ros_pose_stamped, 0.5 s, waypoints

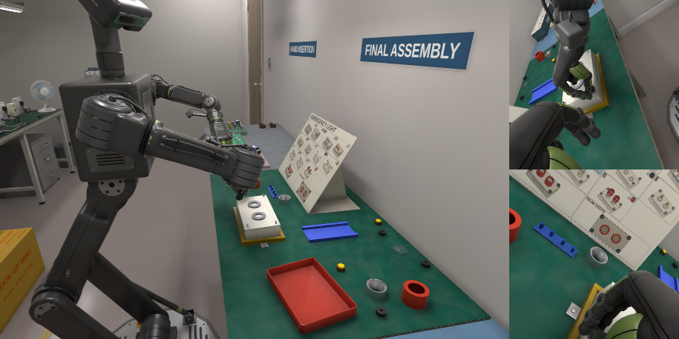R 359 110 70, 1 5 -100, 100 3 1, 0, tips 12 48 119, 23 48 123, 5 56 126, -10 43 56, -22 42 51. L 308 299 150, 0 -1 -100, -24 97 -1, 61, tips 15 -9 125, 23 -85 126, 6 -84 125, -10 -40 66, -22 -39 60. Base. Camera 233 -902 564, 17 91 -37, 98 -19 -1
right_pose: {position: {x: 0.3594, y: 0.1100, z: 0.0705}, orientation: {x: -0.695, y: -0.718, z: -0.023, w: 0.016}}
right_gripper: {position: 0.0000}
right_thumb: {thumb_x: 0.0125, thumb_y: 0.0483, thumb_z: 0.1189}
right_index: {index_x: 0.0226, index_y: 0.0479, index_z: 0.1234}
right_middle: {middle_x: 0.0047, middle_y: 0.0563, middle_z: 0.1263}
right_ring: {ring_x: -0.0101, ring_y: 0.0434, ring_z: 0.0557}
right_little: {little_x: -0.0220, little_y: 0.0419, little_z: 0.0509}
left_pose: {position: {x: 0.3076, y: 0.2987, z: 0.1500}, orientation: {x: 0.123, y: -0.992, z: 0.003, w: 0.002}}
left_gripper: {position: 0.0606}
left_thumb: {thumb_x: 0.0152, thumb_y: -0.0089, thumb_z: 0.1246}
left_index: {index_x: 0.0234, index_y: -0.0845, index_z: 0.1255}
left_middle: {middle_x: 0.0059, middle_y: -0.0844, middle_z: 0.1250}
left_ring: {ring_x: -0.0100, ring_y: -0.0401, ring_z: 0.0660}
left_little: {little_x: -0.0216, little_y: -0.0391, little_z: 0.0598}
base: {forward: 0.0000, left: 0.0000, turn_left: 0.000}

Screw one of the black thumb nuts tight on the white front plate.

right_pose: {position: {x: 0.3568, y: 0.1019, z: 0.0854}, orientation: {x: -0.698, y: -0.715, z: -0.015, w: 0.014}}
right_thumb: {thumb_x: 0.0171, thumb_y: 0.0596, thumb_z: 0.1144}
right_index: {index_x: 0.0207, index_y: 0.0402, index_z: 0.1203}
right_middle: {middle_x: 0.0054, middle_y: 0.0399, middle_z: 0.1182}
right_ring: {ring_x: -0.0102, ring_y: 0.0437, ring_z: 0.0555}
right_little: {little_x: -0.0216, little_y: 0.0419, little_z: 0.0509}
left_pose: {position: {x: 0.3069, y: 0.2965, z: 0.1508}, orientation: {x: 0.123, y: -0.992, z: 0.003, w: 0.002}}
left_gripper: {position: 0.0608}
left_thumb: {thumb_x: 0.0154, thumb_y: -0.0087, thumb_z: 0.1246}
left_index: {index_x: 0.0234, index_y: -0.0849, index_z: 0.1247}
left_ring: {ring_x: -0.0100, ring_y: -0.0401, ring_z: 0.0661}
left_little: {little_x: -0.0213, little_y: -0.0389, little_z: 0.0597}
